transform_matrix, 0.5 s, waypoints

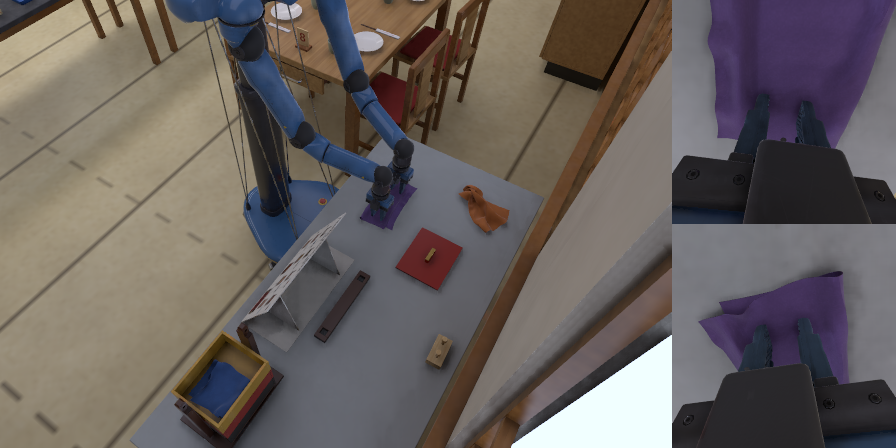R 548 -132 16, 1 0 -100, -100 1 -1, 29. L 546 27 16, 0 0 -100, -100 1 0, 30. Base. Camera 1024 -1156 1531, -32 48 -82, 84 55 0
right matrix: -0.007 -1.000 0.007 0.548 -1.000 0.007 0.002 -0.132 -0.002 -0.007 -1.000 0.016; gripper: 0.029
left matrix: -0.009 -1.000 -0.004 0.546 -1.000 0.009 0.001 0.027 -0.001 0.004 -1.000 0.016; gripper: 0.030
base: 0.000 0.000 0.000

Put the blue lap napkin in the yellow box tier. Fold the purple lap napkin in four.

right matrix: -0.007 -1.000 0.007 0.547 -1.000 0.007 0.002 -0.132 -0.002 -0.007 -1.000 0.015
left matrix: -0.009 -1.000 -0.004 0.546 -1.000 0.009 0.001 0.027 -0.001 0.004 -1.000 0.012
